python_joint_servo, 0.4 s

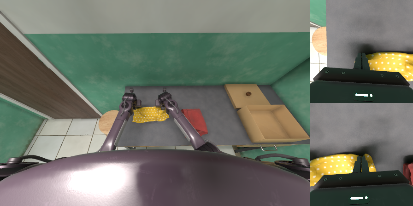R joints 13 1 -28 76 0 -74 28, 535 -60 49, 26 0 -97, 0 -100 0, 2. L joints 6 0 -12 83 6 -74 7, 535 153 49, 26 0 -97, 0 -100 0, 1. Torso joints 855. Base. Head 0 58. Camera 126 0 771, 53 0 -85, 0 -100 0
right.servo_j([0.235, 0.020, -0.496, 1.329, -0.001, -1.296, 0.494])
right.gripper.move(0.002)
left.servo_j([0.113, 0.001, -0.214, 1.440, 0.105, -1.288, 0.116])
left.gripper.move(0.001)
torso.move(0.855)
base.move(0.000, 0.000, 0.000)
head.move(0.000, 1.012)

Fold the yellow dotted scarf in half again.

right.servo_j([0.134, 0.305, -0.824, 1.673, 0.275, -1.167, 0.601])
right.gripper.move(0.000)
left.servo_j([-0.151, 0.153, -0.351, 1.781, 0.239, -1.068, 0.157])
left.gripper.move(0.000)
